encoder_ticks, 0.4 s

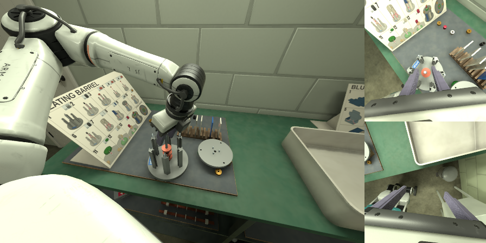R joints -12 130 27 103 -49 91 -153, 384 -348 289, 0 0 -100, 0 -100 0, 128. L joints 127 42 -118 123 -80 96 -28, 380 270 161, 8 40 -91, 98 -18 0, 43. Torso joints 368. Head 32 38. Camera 143 46 489, 67 42 -62, 53 -85 0
1915,3532,2353,3219,1489,3078,308,128,3492,2528,702,3450,1139,3138,1728,43,368,2414,2480

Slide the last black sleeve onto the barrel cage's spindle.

1913,3532,2353,3218,1489,3077,308,128,3542,2528,737,3344,1167,3185,1541,35,368,2414,2480
